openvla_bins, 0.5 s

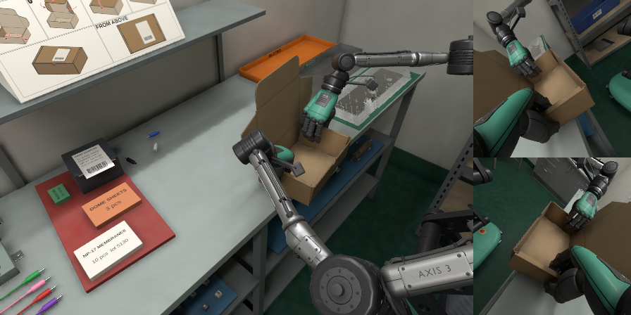R 253 -65 994, 6 72 69, -66 55 -51, 15, tips 15 33 123, 21 63 125, 4 65 125, -12 66 121, -28 62 109. L 116 62 866, 5 71 70, -60 58 -55, 5, tips 15 -37 124, 21 -56 125, 5 -57 125, -12 -59 121, -28 -57 109. Base. Camera 1470, -3 -74 -67

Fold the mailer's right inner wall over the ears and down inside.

128 128 128 124 127 132 0 129 133 125 128 125 127 128 126 127 128 127 128 128 128 128 128 128 128 128 128 128 0 128 128 128 128 128 128 128 128 128 128 128 128 128 128 128 128 128 128
